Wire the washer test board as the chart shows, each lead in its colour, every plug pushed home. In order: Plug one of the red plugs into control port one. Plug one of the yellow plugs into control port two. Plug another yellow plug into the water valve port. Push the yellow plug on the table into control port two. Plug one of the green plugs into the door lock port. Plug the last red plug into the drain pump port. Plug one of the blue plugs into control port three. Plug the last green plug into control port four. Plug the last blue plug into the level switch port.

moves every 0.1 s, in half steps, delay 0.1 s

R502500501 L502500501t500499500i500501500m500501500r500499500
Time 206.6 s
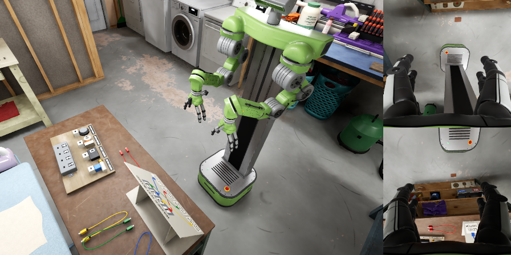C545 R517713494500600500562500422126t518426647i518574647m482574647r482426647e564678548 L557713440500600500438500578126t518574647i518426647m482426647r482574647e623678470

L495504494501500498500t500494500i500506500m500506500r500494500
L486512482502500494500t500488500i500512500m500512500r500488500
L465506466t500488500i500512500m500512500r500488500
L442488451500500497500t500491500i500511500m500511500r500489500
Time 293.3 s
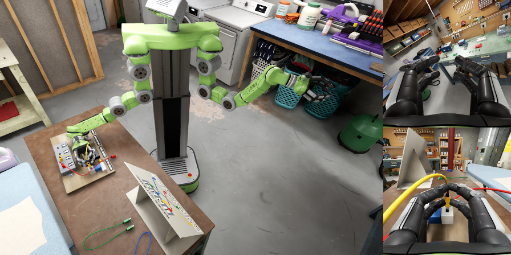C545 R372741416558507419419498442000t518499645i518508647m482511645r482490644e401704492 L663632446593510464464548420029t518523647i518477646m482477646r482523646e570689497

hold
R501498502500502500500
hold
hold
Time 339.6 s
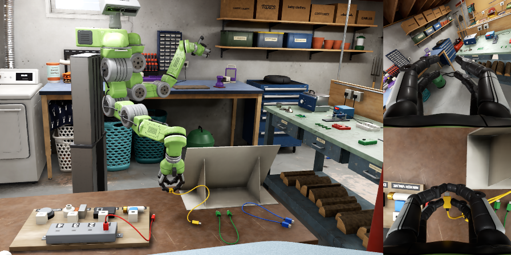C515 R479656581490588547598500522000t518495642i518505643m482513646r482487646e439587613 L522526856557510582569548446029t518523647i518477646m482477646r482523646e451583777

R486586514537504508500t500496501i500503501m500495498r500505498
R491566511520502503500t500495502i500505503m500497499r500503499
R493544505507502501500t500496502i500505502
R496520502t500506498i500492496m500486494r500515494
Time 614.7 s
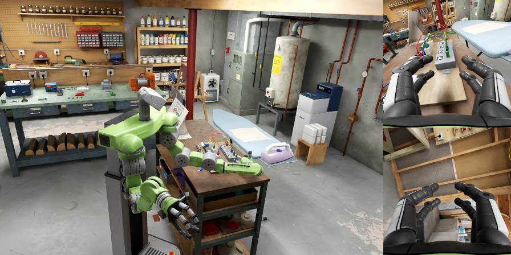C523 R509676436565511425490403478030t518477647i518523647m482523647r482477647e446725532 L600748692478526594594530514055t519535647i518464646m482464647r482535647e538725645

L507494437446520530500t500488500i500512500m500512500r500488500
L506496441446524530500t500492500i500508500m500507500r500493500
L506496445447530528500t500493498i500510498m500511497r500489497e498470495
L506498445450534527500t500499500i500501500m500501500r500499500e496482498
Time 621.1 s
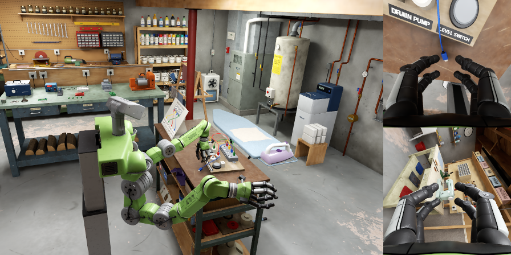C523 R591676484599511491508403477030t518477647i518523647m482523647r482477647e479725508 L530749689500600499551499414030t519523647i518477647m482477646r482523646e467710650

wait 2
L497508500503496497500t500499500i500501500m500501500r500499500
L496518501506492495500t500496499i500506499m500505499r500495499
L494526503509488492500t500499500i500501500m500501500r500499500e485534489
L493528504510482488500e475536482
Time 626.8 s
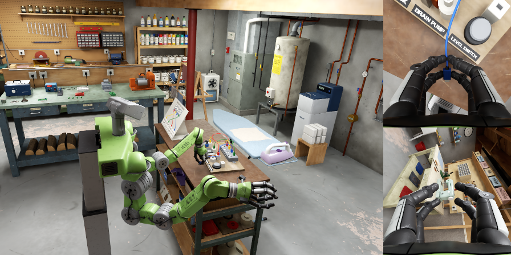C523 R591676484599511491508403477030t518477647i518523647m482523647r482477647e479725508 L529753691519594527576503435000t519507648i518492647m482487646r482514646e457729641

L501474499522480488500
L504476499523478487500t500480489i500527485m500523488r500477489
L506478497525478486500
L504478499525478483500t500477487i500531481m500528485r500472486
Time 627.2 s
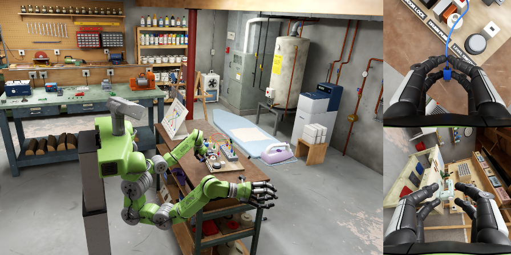C523 R591676484599511491508403477030t518477647i518523647m482523647r482477647e480725508 L531747691522586546586505449000t519507648i518492647m482487646r482514646e457734636

L504480499523478481500t500474485i500535478m500531483r500468483
L504482499522480480500t500477487i500531481m500527485r500472486
L506484497522482477500t500478488i500530483m500526487r500474487
L507486499522482477500t500482491i500525487m500521491r500479491
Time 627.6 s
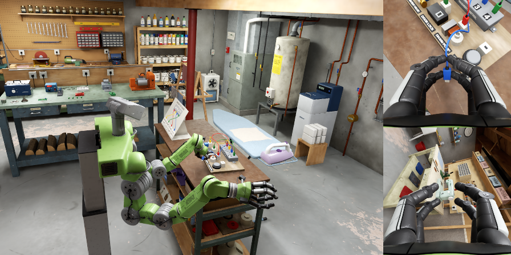C523 R591676484599511491508403477030t518477647i518523647m482523647r482477647e480725508 L532743691526573563593498463000t519506647i518492647m482487646r482514646e455740631

L507486499522484474500t500481490i500527485m500523489r500477489
L507486499521488473500t500477487i500531481m500528485r500473486
L507490499521490473500t500480490i500527485m500524489r500477489
L508490500522492471500t500482490i500526486m500522489r500478490
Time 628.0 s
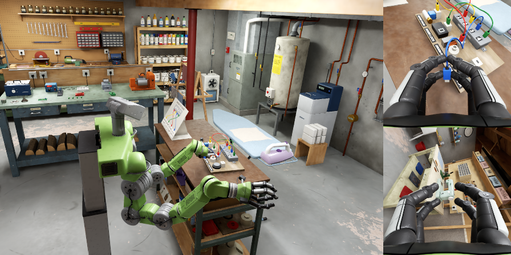C523 R591676484599511491508403477030t518477647i518523647m482523647r482477647e480725508 L535740692533554578594483472000t519506647i518492648m482487646r482514646e452747626

L508492500521494470500t500479489i500529483m500526487r500475488
L508492500520498468500t500476486i500533479m500530483r500471484
L510494502520502468500t500473483i500537475m500534480r500467481
L513496502518504470500t500471481i500540471m500537476r500463477
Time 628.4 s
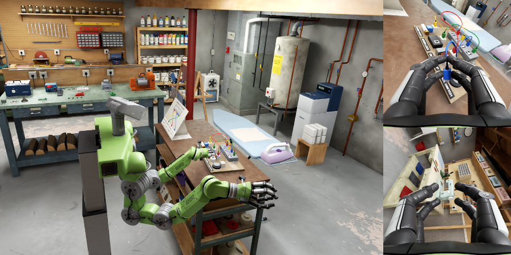C523 R591676484599511491508403477030t518477647i518523647m482523647r482477647e480725508 L537738692541535584590468470000t519506647i518492647m482487646r482514646e447754624

L514498503518508470500t500468479i500543468m500540473r500460474
L515500505518512470500t500467477i500545465m500541471r500459472
L517500506517516471500
L517500506517520474500t500471479i500542467
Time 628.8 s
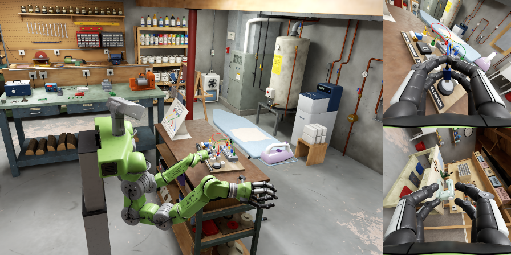C523 R591676484599511491508403477030t518477647i518523647m482523647r482477647e480725508 L542737693553514583578454458000t518502646i518495646m482487646r482514646e441760623

L521500508516526479500
L522502509518530487500r500459472
L524502508520528495500
L522502507524526502500
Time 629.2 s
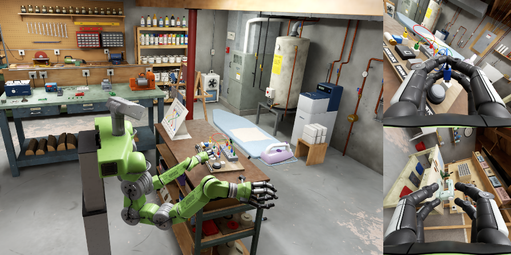C523 R591676484599511491508403477030t518477647i518523647m482523647r482477647e480725508 L548737694569498572563453438000t518503646i518494647m482488646r482514646e436764624

L522500507527526508500
L522500507525526512500
L524500508525524512500
L524502508525524512500
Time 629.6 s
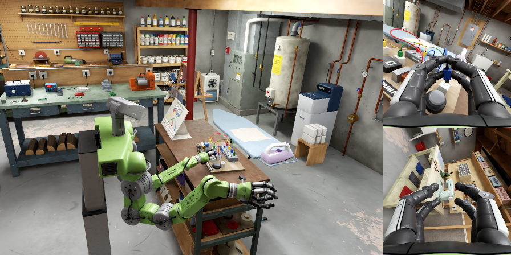C523 R591676484599511491508403477030t518477647i518523647m482523647r482477647e480725508 L554737694582492557553471420000t518503646i518494647m482488646r482514646e435762627

L525504510525526512500
L527504508525526512500
Re504504499 L527508505525532515500t500473482i500539471m500538476r500462476e520336531
L529520496526540520500t500471479i500542466m500541471r500459472e525386539
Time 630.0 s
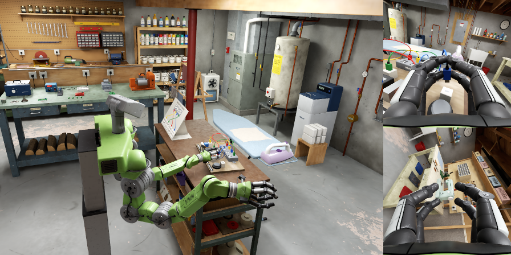C523 R590676484599511491508403477030t518477647i518523647m482523647r482477647e479725509 L559737699587487547546487412000t518503646i518494647m482488646r482514646e438742630

L537530485523546528500t500473482i500540470m500539475r500461475e529414541
L531536493514534525500t501472481i500541469m500540474r500460474e531452540
L517538504505516514500t501471479i500542466m500541471r500459472e522492524
L507530505500506508500t500473482i500540470m500539475r500461475e514504512
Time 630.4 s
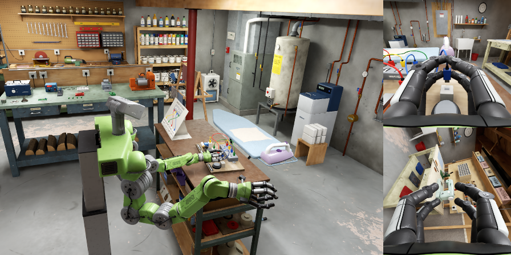C523 R591676484599511491508403477030t518477647i518523647m482523647r482477647e479725509 L566745697597498524524504403000t519503646i518494647m482488646r482514646e443732637

L501518501t500478487i500533479m500531483r500469483e505504506
L499502501499500501500t500484491i500525486m500523489r500477489e501500501
L497498500t500486493i500523488m500521491r500479491e501500501
hold
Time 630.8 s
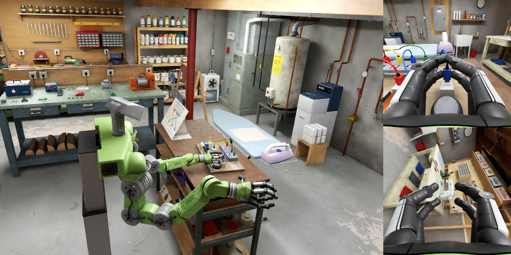C523 R591676484599511491508403477030t518477647i518523647m482523647r482477647e480725508 L566747697597499524524503403000t518504646i518494647m482487646r482514646e443733638

Lt500482490i500527484m500525487r500475488
Lt500479487i500531480m500530483r500471484
Lt500477486i500533478m500532482r500469482
Lt500478487i500532479m500531483r500469483
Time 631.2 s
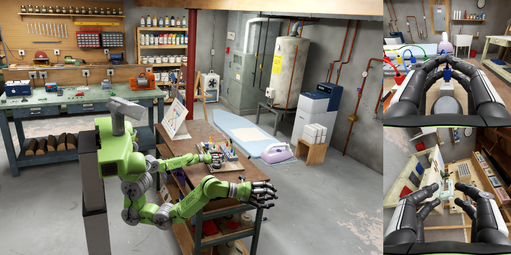C523 R591676484599511491508403477030t518477647i518523647m482523647r482477647e480725508 L566747697597500524524503403000t518504646i518494647m482487646r482514646e443733638

Lt500484492i500524487m500522490r500478490
Lt500485492i500523487m500521490r500479490
hold
hold
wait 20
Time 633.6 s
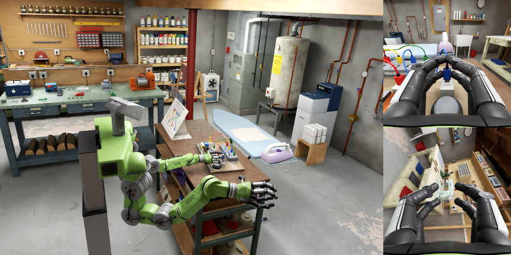C523 R591676484599511491508403477030t518477647i518523647m482523647r482477647e480725508 L566747697597499524524503403000t518504646i518494647m482487646r482514646e443733638

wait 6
L500506500500500497500
L500512500502500493500
L499508501
hold
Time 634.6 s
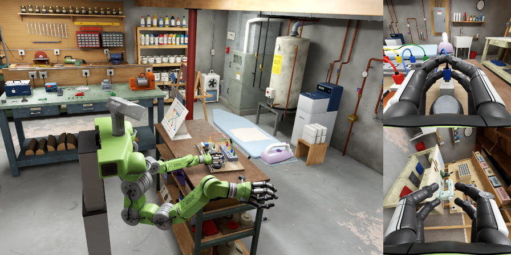C523 R591676484599511491508403477030t518477647i518523647m482523647r482477647e480725508 L567749697597497524524503403000t518504646i518494647m482487646r482514646e444736638

hold
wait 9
L499502499
L499506499499500499500
L497508500
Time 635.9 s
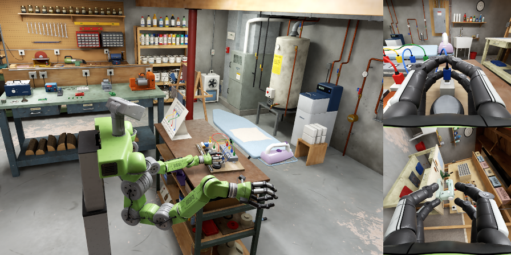C523 R591676484599511491508403477030t518477647i518523647m482523647r482477647e480725508 L567749697597496524524502403000t518504646i518494647m482487646r482514646e444737638

L497510500
L497512500
L497516500t500483491i500525486m500523489r500477489
L497522500t500480488i500529482m500528485r500473486
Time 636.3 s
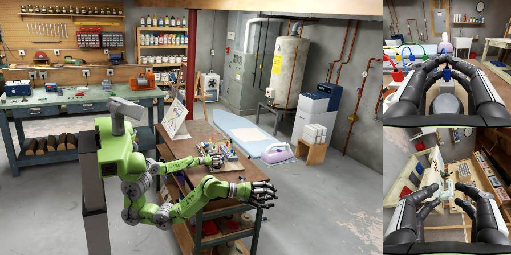C523 R590675484599511491508403477030t518477647i518523647m482523647r482477647e480725508 L567750697597495524524502403000t518504646i518494647m482487646r482514646e444739638

L497528500t500477486i500533478m500532482r500469483
L499532501t500475484i500536474m500535478r500465479
L497536500t500472481i500540470m500539474r500462475
L497534500t500470479i500543466m500542471r500459472
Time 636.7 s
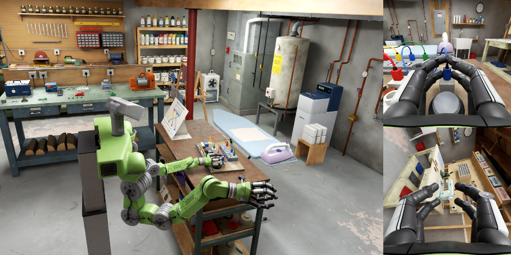C523 R590676484599511491508403477030t518477647i518523647m482523647r482477647e480725508 L567752697597495524524503403000t518503646i518494647m482487646r482514646e444741638

hold
L497520500
L499514501
L499508501
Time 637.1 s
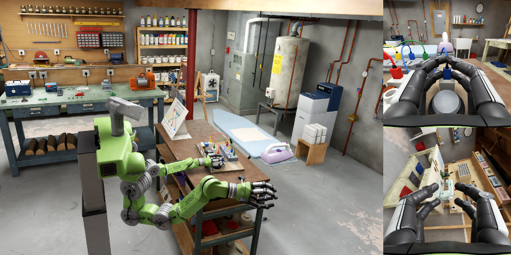C523 R590676484599511491508403477030t518477647i518523647m482523647r482477647e480725508 L567752697597494524524503403000t518503646i518494647m482487646r482513646e444741638

L497502500
hold
L497502500
hold
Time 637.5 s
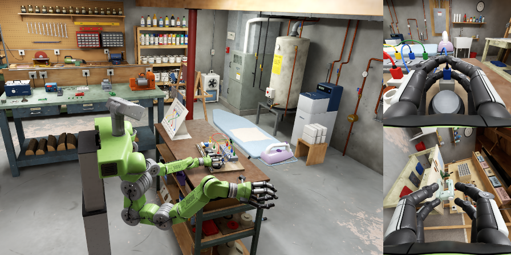C523 R591676484599511491508403477030t518477647i518523647m482523647r482477647e480725508 L567752697597496524524502403000t518503646i518494647m482487646r482514646e444740638

hold
Lt500471480i500542467m500541472r500459473
Lt500481487i500531478m500531481r500469482
Lt500501497i500506494m500510495r500490495
Lt500516500i500487499m500493500r500506500
Lt500518501i500484501m500491501r500508501
Lt500516502i500485502m500490501r500509501
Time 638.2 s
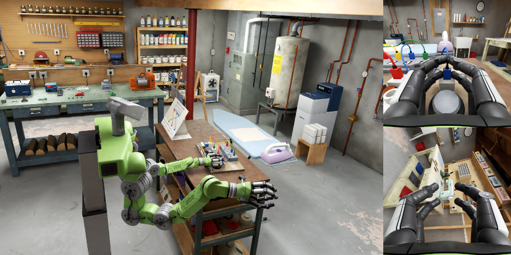C523 R591676484599511491508403477030t518477647i518523647m482523647r482477647e480725508 L567753697597496524524502403012t518515646i518487645m482483646r482517646e444740638

Lt500507501m500494501r500506501
Lt500501500m500498500r500502500
L494496497t500502500i500496500m500498500r500502500
L475492493t500508500i500491500m500492500r500508500
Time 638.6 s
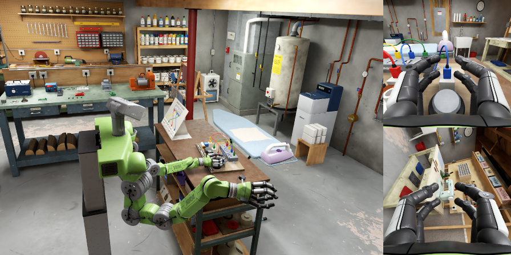C523 R591676484599511491508403477030t518477647i518523647m482523647r482477647e480725508 L566753697597496524524502403028t518522646i518478647m482477647r482523646e443740638

L451486488t500514500i500486500m500487500r500513500
L433472477501506501500e445496472
Re499500501 L429452467503514500500e442492469
Re501502501 L452422454504524504500e460482480
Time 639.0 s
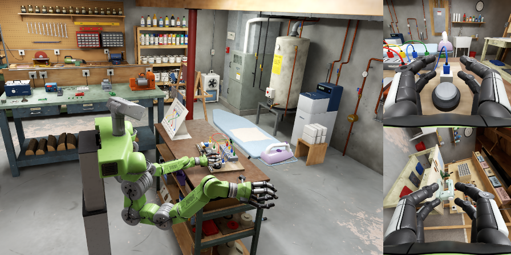C523 R591675484599511491508403477030t518477647i518523647m482523647r482477647e479725508 L556748693598497521522503402053t518535646i518466647m482466647r482534647e432738632

Re503504500 L486402440505530509500e483478491
L509408421505524514500m500499500e495486488
L521430402504514516500t500502500i500497500m500497500r500503500e495500477
Re499496501 L525458391502498509500t500507500i500492500m500492500r500507500e487512463
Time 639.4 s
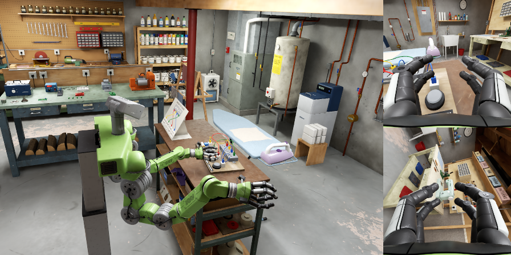C523 R591676484599511491509403477030t518477647i518523647m482523647r482477647e480726508 L554729675600506504504508400056t518536646i518464647m482464647r482536646e429735628

L523482389500484500500i500493500m500493500r500507500e479518454
L517496406497482494500e480518464
L510506434498486491500e487514477
L508514452498488491500
